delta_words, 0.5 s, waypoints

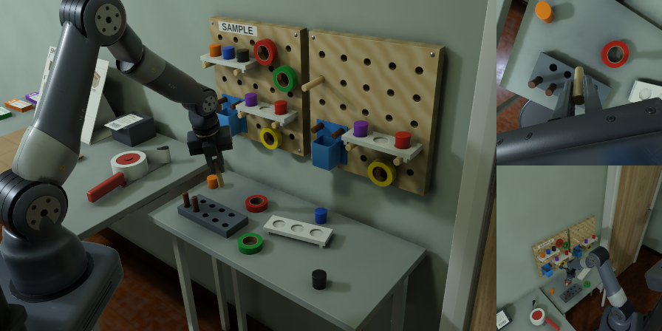R -135 648 1170, 8 97 21, 100 -8 3, 15. Camera 793, -4 48 87, 100 8 0

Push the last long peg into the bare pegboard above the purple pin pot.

R right 140 up 112 near 77 tipaway 27 cw 4 tipright 17 close 15
